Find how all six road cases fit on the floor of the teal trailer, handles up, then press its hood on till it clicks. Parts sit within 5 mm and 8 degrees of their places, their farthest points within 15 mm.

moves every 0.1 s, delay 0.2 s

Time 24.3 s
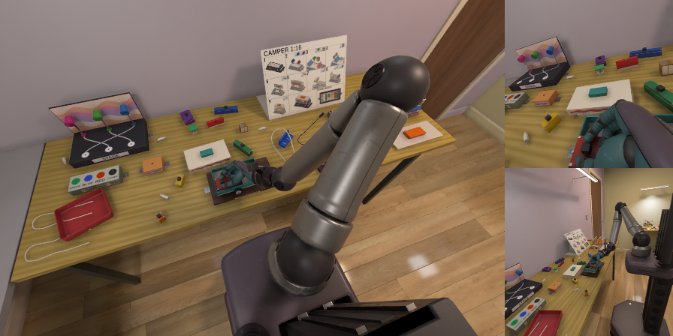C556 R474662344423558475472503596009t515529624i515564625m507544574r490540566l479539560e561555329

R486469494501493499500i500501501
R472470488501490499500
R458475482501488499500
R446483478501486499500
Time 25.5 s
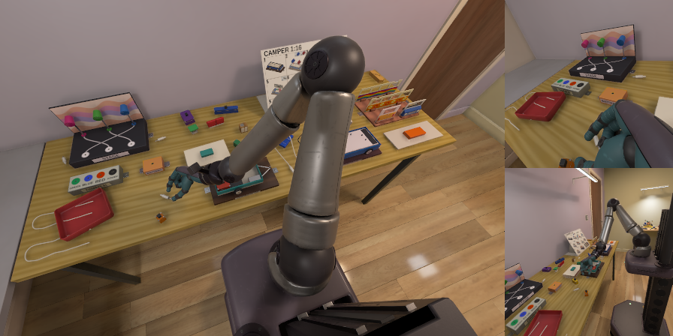C556 R433654326440563451437501578014t515527624i515567626m507544575r490540566l479539560e534549332

R489520491502495499500
R495512495501497500500
hold
hold
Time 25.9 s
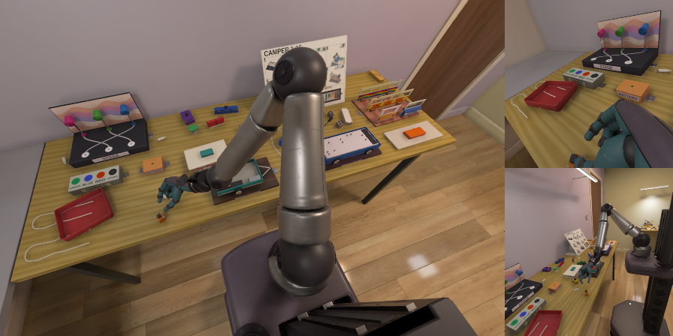C556 R426662321445564447431500572014t515527624i515567626m507544575r490540566l479539560e523557339

hold
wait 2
R502498500
hold
hold
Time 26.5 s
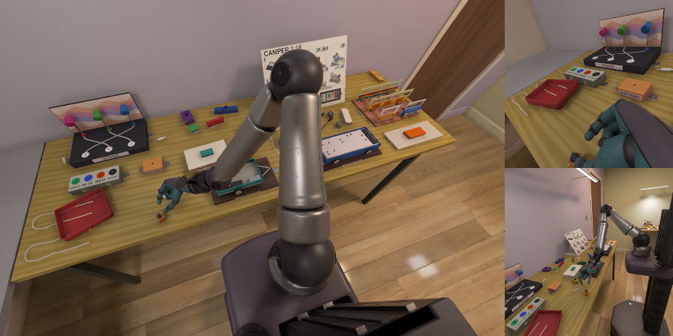C556 R426663321445564446430500572014t515527624i515567626m507544575r490540566l479539560e522559340

R501499500
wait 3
R498503497
R495506494
R491510490
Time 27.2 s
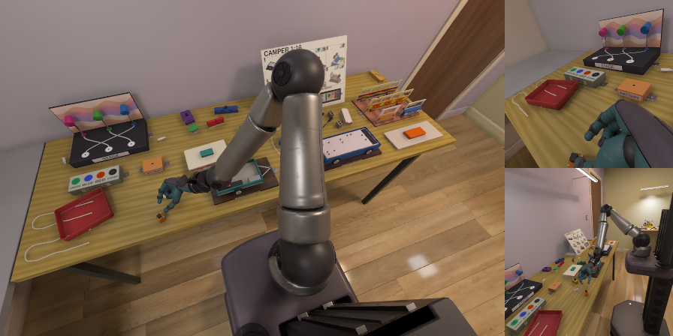C556 R426663321445564446430500572014t515527624i515567626m507544575r490540566l479539560e522558340

R489513489
R490515490
R492515491
R495512494
